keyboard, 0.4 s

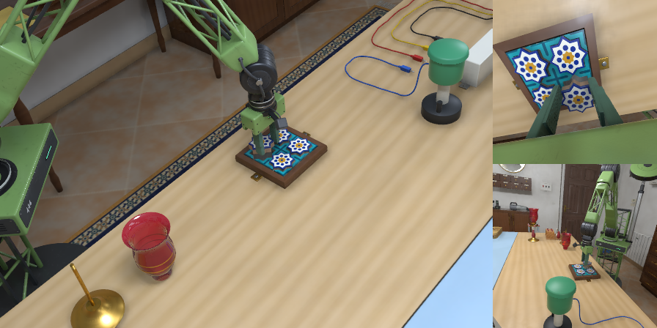R -77 1044 1147, 0 100 0, -68 0 -73, 46. Base. Camera 1098, -9 69 72, 99 13 0

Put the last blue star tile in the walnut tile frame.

> f3 x9
